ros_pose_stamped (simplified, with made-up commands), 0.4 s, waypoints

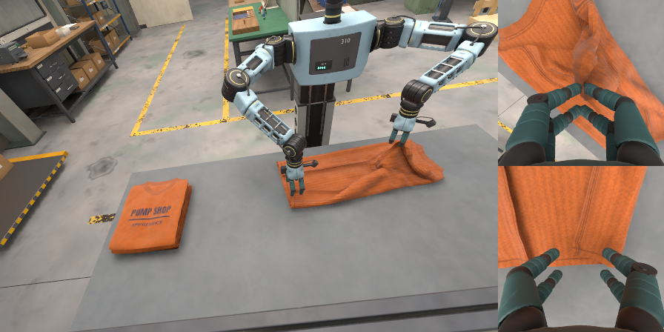R 475 -229 862, 0 0 -100, 100 6 0, 59, tips 19 -38 131, 19 38 131, -19 38 131, -19 -37 131. L 391 202 951, 0 0 -100, 80 -60 0, 0, tips 18 10 128, 19 -6 127, -19 -5 127, -19 5 127. Base. Camera 1087 -351 1635, -70 -6 -71, 6 99 -13
right_pose: {position: {x: 0.4752, y: -0.2291, z: 0.8621}, orientation: {x: 0.687, y: 0.727, z: 0.000, w: 0.000}}
right_gripper: {position: 0.0592}
right_thumb: {thumb_x: 0.0186, thumb_y: -0.0377, thumb_z: 0.1310}
right_index: {index_x: 0.0186, index_y: 0.0377, index_z: 0.1311}
right_middle: {middle_x: -0.0186, middle_y: 0.0378, middle_z: 0.1310}
right_ring: {ring_x: -0.0186, ring_y: -0.0374, ring_z: 0.1310}
left_pose: {position: {x: 0.3911, y: 0.2019, z: 0.9515}, orientation: {x: 0.894, y: 0.448, z: 0.002, w: 0.001}}
left_gripper: {position: 0.0000}
left_thumb: {thumb_x: 0.0184, thumb_y: 0.0097, thumb_z: 0.1284}
left_index: {index_x: 0.0186, index_y: -0.0062, index_z: 0.1272}
left_middle: {middle_x: -0.0186, middle_y: -0.0052, middle_z: 0.1271}
left_ring: {ring_x: -0.0186, ring_y: 0.0048, ring_z: 0.1273}
base: {forward: 0.0000, left: 0.0000, turn_left: 0.000}

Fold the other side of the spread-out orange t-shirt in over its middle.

right_pose: {position: {x: 0.4753, y: -0.2291, z: 0.8621}, orientation: {x: 0.687, y: 0.727, z: 0.000, w: 0.001}}
right_gripper: {position: 0.0594}
right_thumb: {thumb_x: 0.0186, thumb_y: -0.0376, thumb_z: 0.1310}
right_index: {index_x: 0.0186, index_y: 0.0379, index_z: 0.1313}
right_middle: {middle_x: -0.0186, middle_y: 0.0379, middle_z: 0.1315}
right_ring: {ring_x: -0.0186, ring_y: -0.0378, ring_z: 0.1310}
left_pose: {position: {x: 0.3556, y: 0.2021, z: 0.9149}, orientation: {x: 0.894, y: 0.448, z: 0.000, w: 0.000}}
left_thumb: {thumb_x: 0.0184, thumb_y: -0.0083, thumb_z: 0.1185}
left_index: {index_x: 0.0186, index_y: 0.0187, index_z: 0.1112}
left_middle: {middle_x: -0.0186, middle_y: 0.0188, middle_z: 0.1111}
left_ring: {ring_x: -0.0186, ring_y: -0.0191, ring_z: 0.1113}
base: {forward: -0.0002, left: 0.0000, turn_left: 0.000}
